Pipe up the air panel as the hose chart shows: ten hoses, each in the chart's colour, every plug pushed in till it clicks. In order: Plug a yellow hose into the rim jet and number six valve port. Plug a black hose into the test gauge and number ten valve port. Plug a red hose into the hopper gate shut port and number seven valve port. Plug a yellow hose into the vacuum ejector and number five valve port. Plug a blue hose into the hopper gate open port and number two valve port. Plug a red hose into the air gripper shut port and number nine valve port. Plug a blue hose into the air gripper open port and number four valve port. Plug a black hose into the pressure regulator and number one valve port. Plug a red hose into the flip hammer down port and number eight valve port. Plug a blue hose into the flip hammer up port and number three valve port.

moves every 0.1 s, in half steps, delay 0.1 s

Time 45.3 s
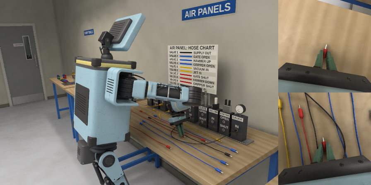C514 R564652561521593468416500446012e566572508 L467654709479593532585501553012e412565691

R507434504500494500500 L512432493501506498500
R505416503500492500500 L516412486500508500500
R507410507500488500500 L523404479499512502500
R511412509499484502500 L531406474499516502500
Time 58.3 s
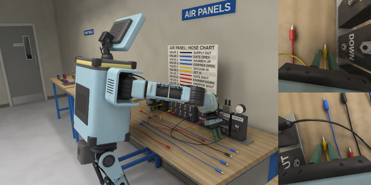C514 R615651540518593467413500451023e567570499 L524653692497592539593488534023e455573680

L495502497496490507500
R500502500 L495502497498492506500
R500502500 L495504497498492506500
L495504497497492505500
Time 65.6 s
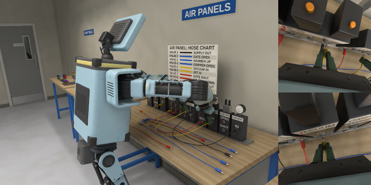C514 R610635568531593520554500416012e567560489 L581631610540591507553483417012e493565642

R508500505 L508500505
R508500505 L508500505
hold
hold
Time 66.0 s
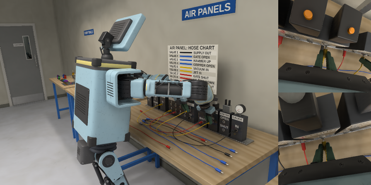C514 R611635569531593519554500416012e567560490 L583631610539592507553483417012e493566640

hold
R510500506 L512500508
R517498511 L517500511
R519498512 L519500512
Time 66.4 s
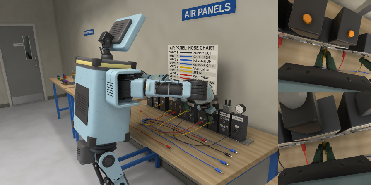C514 R612635570531593519554500416012e567560491 L584631611539592506553483417012e494566640

R520500513 L520500513
R522500514 L522500514
R520500513 L520500513
R517500511
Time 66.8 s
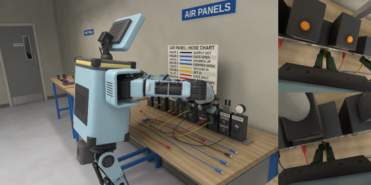C514 R613635570530593519554499416012e567561493 L585631612538592506554483417012e494566637

hold
hold
R510500506 L510500506
R503498502 L503500502
R500498500504500498500 L500500500
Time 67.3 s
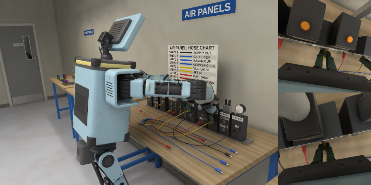C514 R613635570530593519554499416012e567561493 L585631612539592506553483417012e494566638

R498498499 L498500499
R498498499
hold
hold
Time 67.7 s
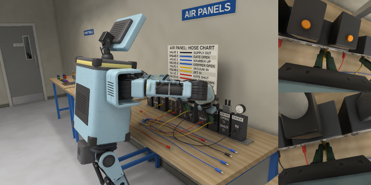C514 R613635570531593520554500416012e567560492 L585631612540591507553483417012e494566639

hold
hold
L497498498
hold
hold
R497498498500500500514 L495498497500500500515
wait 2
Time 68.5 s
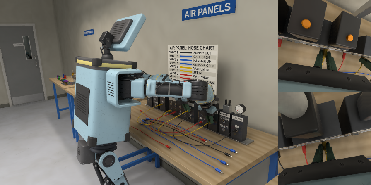C514 R613635570531593520554500416014e567560491 L585631611540591507553483417020e494566640

hold
R500498500 L500500500
R492486495 L492490497
R481470485 L478474493
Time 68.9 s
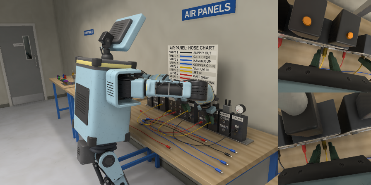C514 R613635570531593520554500416026e567560491 L584631611540591507553483417027e494566640

R468450472500504500500 L460458491500494500500
R461440461500508500500 L446452492500488500500
R471452453498516499500 L442464501502478501500
R484474447498524499500 L446482513503468502500
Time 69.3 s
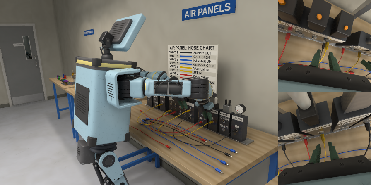C514 R606625565532593520552500414026e566556482 L576623610540591508557483419027e491560647

R495490449500528500500 L454494520502464504500
R500496452499528502500 L457498520501462503500
R502498456499528502500 L458500521501462503500
R504498457500528500500 L457502523502464504500
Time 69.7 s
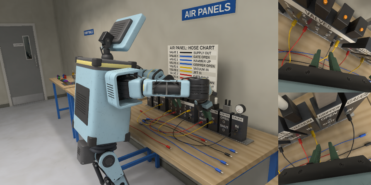C514 R604621554535593513534500406026e564554474 L565620613535592520576485436027e489557652

R505498458500528500500e493492481 L457504523502464504500
R507500459500526500500 L460504522502464504500
R510502462500526500500 L460506522501464503500
R513504461500528500500 L458508521501464503500
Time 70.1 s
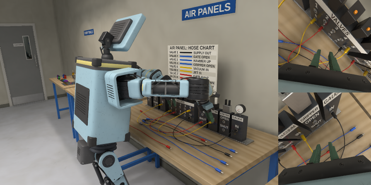C514 R605621544537593505514500401026e562553470 L556621618526592529591487459027e487557654

R515502462498528499500 L457508523502464504500
R514502464498528499500 L456510521502464504500
R515502465500526500500 L457512520501464503500
R517504466500526500500 L458512521500464504500
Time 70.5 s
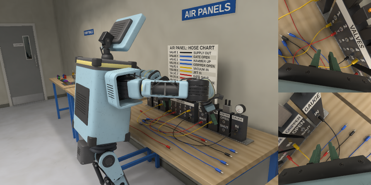C514 R608622536538593497493500400026e561554467 L547623623515592536598490485027e485558657

R519504467500528500500 L460510522500464504500
R519504467500528500500 L458512521501464503500
R520504465500528500500 L457512523499464502500
R519504467498528499500 L457512523498464503500
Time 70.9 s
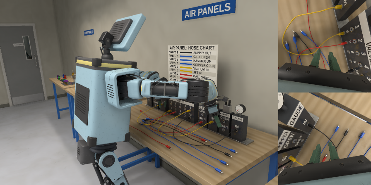C514 R612623529536593490472500404026e560554466 L538625627503592538599492512027e483561660

R520504468498526499500 L458512521500464504500
R520504468500526500500 L458512521500464504500e485498516
R519506467500528500500 L458512521498464503500e484488518
R519504467500528500500 L458512521499464502500e482494521
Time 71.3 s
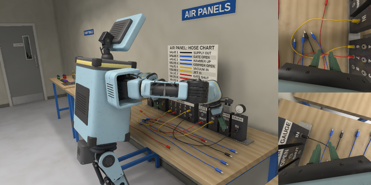C514 R616624521533593483453500412026e560555466 L528628632490593537592495539027e479562664

R519506467500526500500 L458514521499464502500
R519506467500526500500 L458514521498464503500
R519508467498528499500 L458514521498464503500
R519516467498528499500 L457520523498464503500
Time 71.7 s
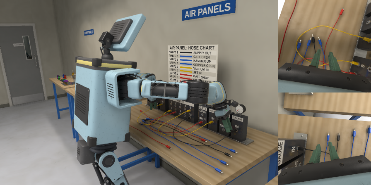C514 R621625514529593477436500423026e560556467 L519631637479593531578496563027e474563669

R517528466500526500500 L458526521497464501500
R516538467500526500500e504508512 L461530520497466501500
R514548471500522500500 L465536518498470503500
R511552479500518500500 L473536513499476502500
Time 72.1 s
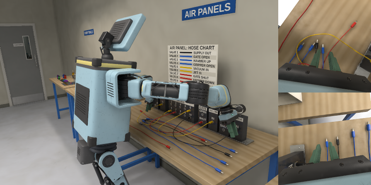C514 R624631507523593471421500438026e561558469 L510636641470593523558499581027e467567674

R506546483498512499500 L482528510499484502500
R504528490499506497500 L490518505500490500500
R500512496 L496510502
R499504497500502500500
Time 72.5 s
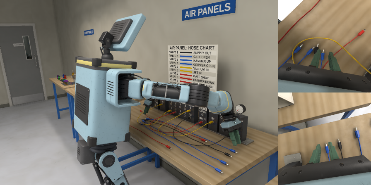C514 R626640503520593468416500446026e562561472 L506642643466593518546500589027e463571676

hold
hold
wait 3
L502498501
hold
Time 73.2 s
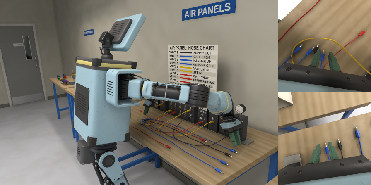C514 R626640503520593468415500447026e562562472 L505643643467593518546500589027e463571676

hold
hold
R495512508500500500497 L507512497500498500496
R490522515 L513524491498496499500
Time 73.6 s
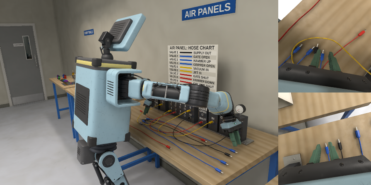C514 R626641503520593468415500447025e562562472 L506642644467593518546500589027e463571676

R487532520500498500500 L516532489500494500500
R487534520 L518534490500494500500
R489536514 L513534494500496500500
R495530508 L508530498500498500500
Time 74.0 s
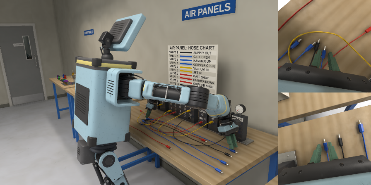C514 R623648507520593468416500446023e563564474 L509650641466593516542500591023e466574673

R497524505 L504524498500498500500
R499518502 L501520498
R500510500 L500510500
hold
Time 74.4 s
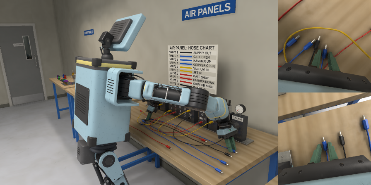C514 R623652508521593468416500446023e563567476 L510654641465593515541500591023e468577671

hold
R500506500499500502477 L500506500500500500477
hold
R499506497
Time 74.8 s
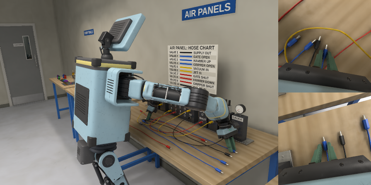C514 R623652508521593468416501446013e563567477 L510654641465593515542501591012e468577671

hold
hold
hold
R489488491 L494488501
R479470484 L489468498
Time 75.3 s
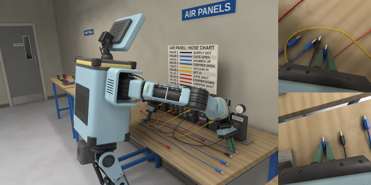C514 R623652508521593469416501446012e563567477 L510654641465593515542501591012e468577671

R469440478 L483438489
R456424472502498501500 L475420484500502500500
R446420466502496501500 L468414480500506500500
R439424461499494502500 L465418477499510502500e492444516
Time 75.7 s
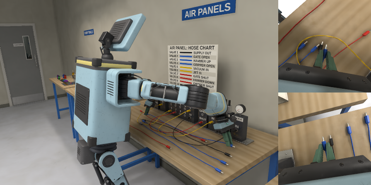C514 R615639503521593469416501445012e559561466 L506640638467593516543500590012e465572674

R433430457499490502500 L461426475499514502500e497434512
R427438454499488502500 L458434476501518503500e499432509
R422450448499484502500 L453448473501522503500e501442506
R417460445499480502500 L453460470502528501500e501458503
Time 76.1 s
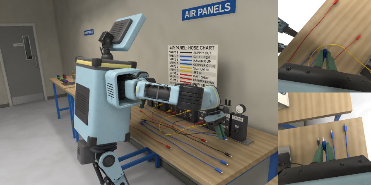C514 R600624494523593471421500438012e549556448 L497624633469593520553500585012e464559677

R414468445500478500500 L451468469500530500500e500474500
R416472449500476500500 L456472469499532502500e505466496
R429478469499474502500 L470478476499534502500e513458487
R449484498499472502500 L492484483502536501500e517468485
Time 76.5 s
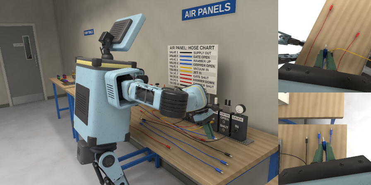C514 R582617483529593475433501426012e530556432 L487617626474593527572500570012e464551677

R474492533499472502500 L516490494501538503500e517484485
R494498562501474503500 L538496500499538502500e517492487
R504500576501474503500 L548498507500536500500
R505498577500472500500 L549498505500536500500
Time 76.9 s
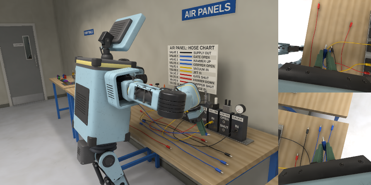C514 R577616491532593481450500414012e528556430 L492616625482593533588501547012e468546674

R504496576501472498500 L549496505500538500500
R503498573500472500500 L547498504500538500500
R505500574500472500500 L546498506500536500500
R505500577502472501500 L547498504498536499500
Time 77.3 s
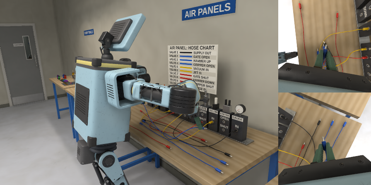C514 R578615508536593488469500405012e539555439 L502615626491593537598501521012e471545672

R505498577502472501500e545490548 L549498505499538497500
R504498576500472500500 L547498504501538498500
R503498573501474498500 L546498506500536500500
R502500575502474501500 L546500506500536500500
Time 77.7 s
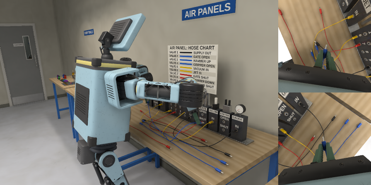C514 R579615525537593496490500401012e549553449 L513615627503593537600500492012e472543670

R504498576502472501500 L547498504500536500500
R505498574500472500500 L547498504500538500500
R504498576500472500500 L547498504500538500500
R504498576500472500500e528490556 L548498507500538500500e498508503
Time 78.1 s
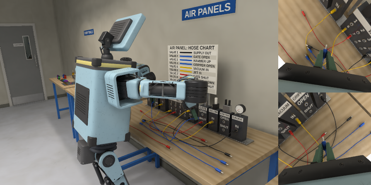C514 R580614541537593504510500401012e557553461 L523614628513593535594500465012e473543670

R505498574501474498500 L546498506500536500500
R504498576503474499500 L546498506500536500500
R504500576502472501500 L547498504498538499500
R507500575500472500500 L549500505498538499500
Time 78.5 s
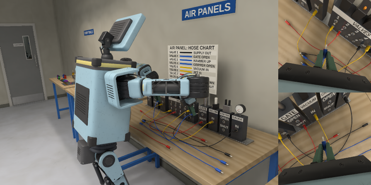C514 R581614558536593512530500405012e563552474 L533614630522593530580501440012e473544670

R511508580500472500500 L554510508500536500500
R517518582500474500500 L558520513500536500500
R526532574502478501500 L559536519501530498500
R533540564503484499500 L559548523501522498500
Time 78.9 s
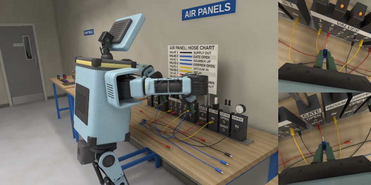C514 R584617575532593518549500413012e567553487 L545617632529593523561500421012e474546669

R534548548501490498500 L550556522500514500500
R533546530e502516537 L541554521
R525536516 L528542516
R518522509 L515526510
